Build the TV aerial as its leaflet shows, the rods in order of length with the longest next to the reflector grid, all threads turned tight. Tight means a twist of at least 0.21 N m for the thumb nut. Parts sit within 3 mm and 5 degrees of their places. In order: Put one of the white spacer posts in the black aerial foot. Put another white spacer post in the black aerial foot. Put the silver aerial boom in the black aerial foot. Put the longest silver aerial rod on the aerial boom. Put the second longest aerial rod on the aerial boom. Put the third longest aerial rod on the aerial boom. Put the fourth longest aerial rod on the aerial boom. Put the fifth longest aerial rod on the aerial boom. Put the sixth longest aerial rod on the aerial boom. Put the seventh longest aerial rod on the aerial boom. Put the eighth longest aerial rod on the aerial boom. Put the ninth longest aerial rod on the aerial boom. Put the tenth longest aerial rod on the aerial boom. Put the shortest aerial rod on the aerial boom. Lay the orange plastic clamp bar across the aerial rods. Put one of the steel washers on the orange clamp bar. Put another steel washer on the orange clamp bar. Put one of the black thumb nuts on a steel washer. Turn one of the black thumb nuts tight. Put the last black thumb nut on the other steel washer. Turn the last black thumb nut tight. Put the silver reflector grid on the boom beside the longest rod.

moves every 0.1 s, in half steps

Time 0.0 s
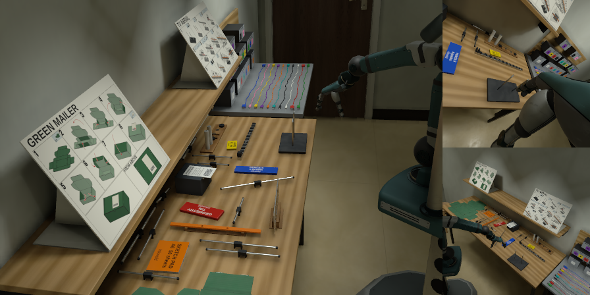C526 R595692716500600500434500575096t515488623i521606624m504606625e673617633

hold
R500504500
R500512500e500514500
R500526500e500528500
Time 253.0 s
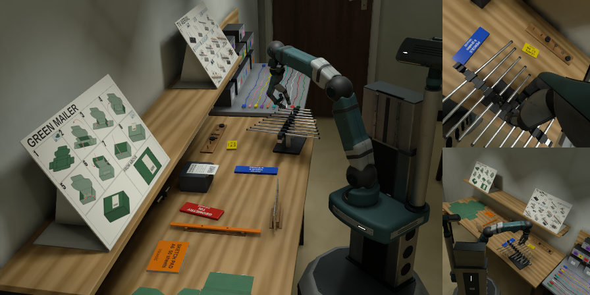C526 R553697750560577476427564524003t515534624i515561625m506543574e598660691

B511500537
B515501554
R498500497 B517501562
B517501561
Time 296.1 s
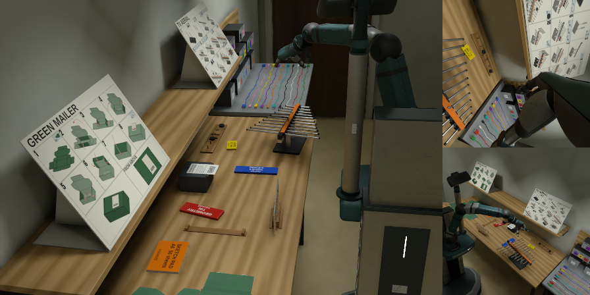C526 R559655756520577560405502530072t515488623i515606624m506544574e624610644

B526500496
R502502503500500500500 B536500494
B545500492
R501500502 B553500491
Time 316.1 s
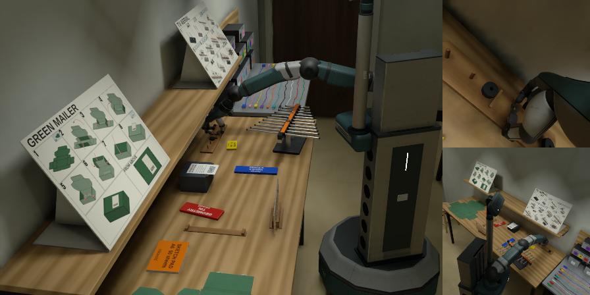C526 R471747790500600500402500521012t518528606i518566608m507543574e582665770

Ri501494500
Rt500503500i500500499
R502504499i500500499
Rt500502500
Rt500502500
Rt500503500
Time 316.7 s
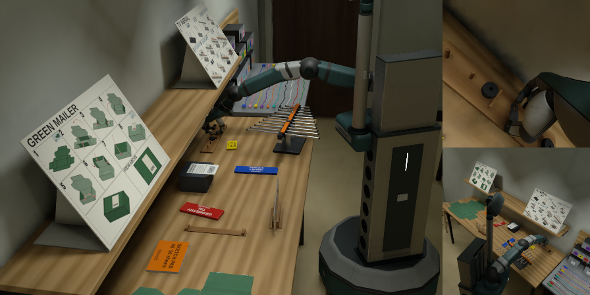C526 R471747790500600500402500521008t517532606i518566608m507543574e582665770

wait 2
Rt500502501
Rt500499501
Rt500499500i500497499
Rt500500499i500495498m500500497
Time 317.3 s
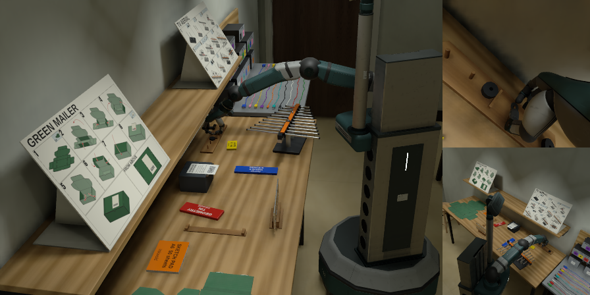C526 R471747790500600500402500521006t517534606i518565608m507543574e582665770

hold
Rt501501499i501496498m500500497
Rt501501500i501497499m500500497
Rm500500497
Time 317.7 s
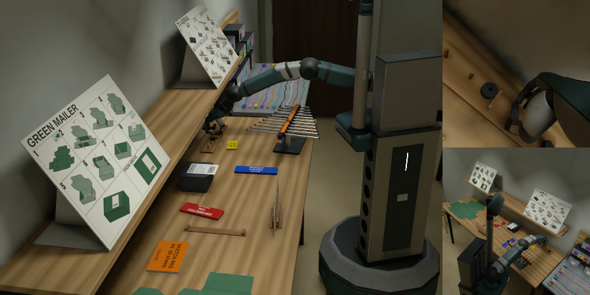C526 R471747790500600500402500521004t518534605i518563607m507543570e582665770

Ri500497499m500500497
Rt500502500m500500497
Rm500500497
hold
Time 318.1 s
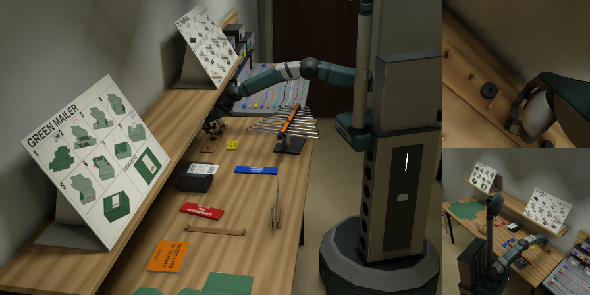C526 R471747790500600500402500521004t518534605i518563608m507543566e581665770

hold
Ri501496499m500501499
hold
hold
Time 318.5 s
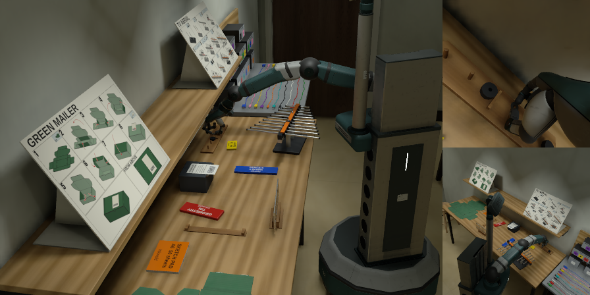C526 R471747790500600500402500521004t518534605i518563608m507544565e582665770

hold
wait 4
R502480499
R506456498
R524440493
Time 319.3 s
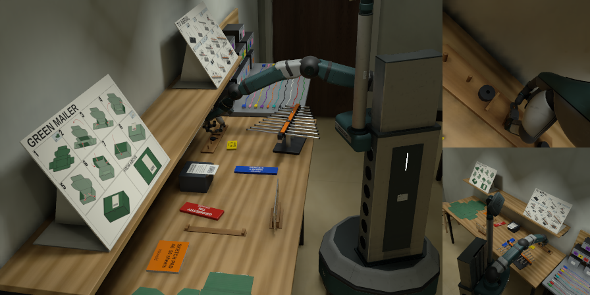C526 R472743790500600500402500521004t518534606i518562608m507544565e582662770

R548442489i500499499m500500501
R562450485m500500502
R565458485m500500503
R558468485500500500500
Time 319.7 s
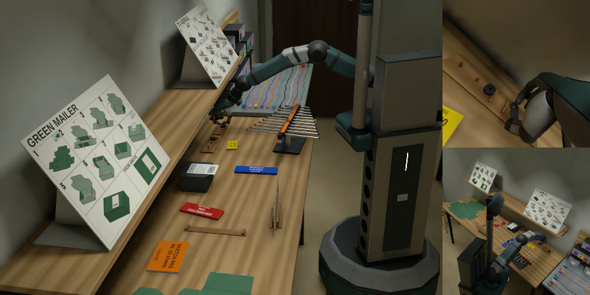C526 R483733787500600500402500521004t518534606i518562607m507544566e591644768

R545476489i500498499
R527486494
Ri500498500
hold
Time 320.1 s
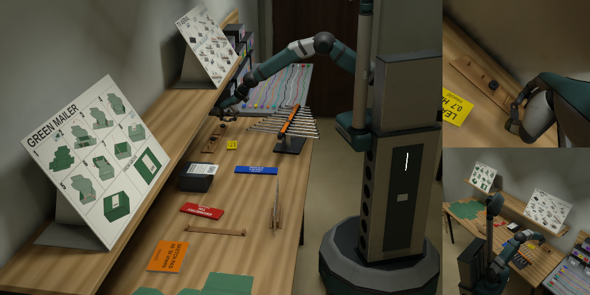C526 R489730786499600500402499521004t518534606i518562607m507544568e595637767

hold
hold
R524488493
R554476488
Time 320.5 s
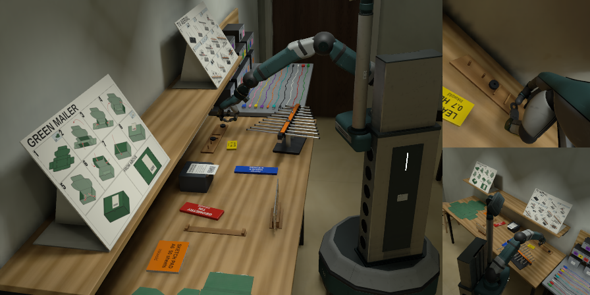C526 R490729785500600500402500521004t518534606i518562608m507544568e596636767

R585460479
R604454476497502499500
R615452474497504499500
R619452473497504499500
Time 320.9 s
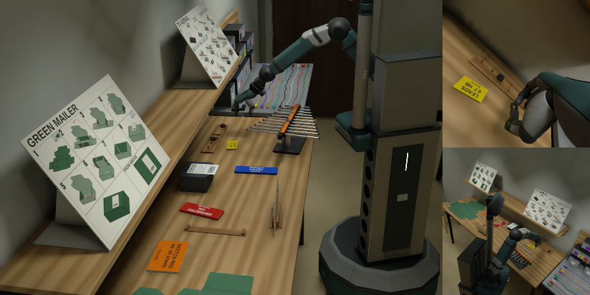C526 R510721781499600499402499522004t518534606i518562608m507544568e612620763

R621452472497504499500t500502499
R623454471496504498500t500503499i501497499m500500499
R623458471496504498500
R623462471496504498500t500503498m500500498
